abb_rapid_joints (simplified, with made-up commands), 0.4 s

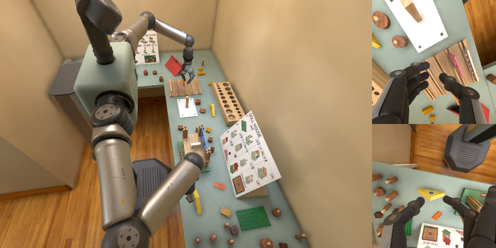R joints 98 86 -118 137 -76 -13 34, 299 -371 190, -1 0 -100, -26 97 0, 37, tips 0 -29 145, 23 103 129, 0 26 147, -23 101 131. L joints 101 71 -124 93 -67 2 78, 459 498 164, -2 0 -100, -84 55 1, 20, tips 0 20 145, 23 -18 147, 0 -18 147, -23 -18 147. Torso joints 845. Base. Camera 238 -640 1035, 12 62 -78, 99 -17 2
T_ROB_R: MoveAbsJ [98.4,86.1,-117.8,137.0,-76.2,-13.3,34.3], v10, fine, tool0;
T_ROB_R: g_MoveTo 37.3;
T_ROB_R: Set_thumb [0.0,-28.6,145.1];
T_ROB_R: Set_index [23.0,102.5,129.3];
T_ROB_R: Set_middle [0.0,26.3,146.6];
T_ROB_R: Set_ring [-23.0,100.6,130.9];
T_ROB_L: MoveAbsJ [100.6,71.1,-123.6,93.2,-67.1,2.4,78.3], v10, fine, tool0;
T_ROB_L: g_MoveTo 20.1;
T_ROB_L: Set_thumb [0.0,19.7,144.8];
T_ROB_L: Set_index [23.0,-17.7,146.7];
T_ROB_L: Set_middle [0.0,-18.1,146.7];
T_ROB_L: Set_ring [-23.0,-18.0,146.6];
Set_torso [844.7];
Set_base [0.0,0.0,0.0];

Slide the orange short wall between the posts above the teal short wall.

T_ROB_R: Set_thumb [0.0,-28.3,145.0];
T_ROB_R: Set_index [23.0,102.6,129.5];
T_ROB_R: Set_middle [0.0,26.5,146.5];
T_ROB_R: Set_ring [-23.0,103.1,128.3];
T_ROB_L: MoveAbsJ [94.7,72.2,-121.8,75.7,-63.9,7.5,83.8], v300, fine, tool0;
T_ROB_L: g_MoveTo 20.4;
T_ROB_L: Set_thumb [0.0,19.7,144.7];
T_ROB_L: Set_index [23.0,-17.1,146.6];
T_ROB_L: Set_middle [0.0,-18.5,146.7];
T_ROB_L: Set_ring [-23.0,-18.6,146.6];
Set_base [0.0,-0.1,0.0];
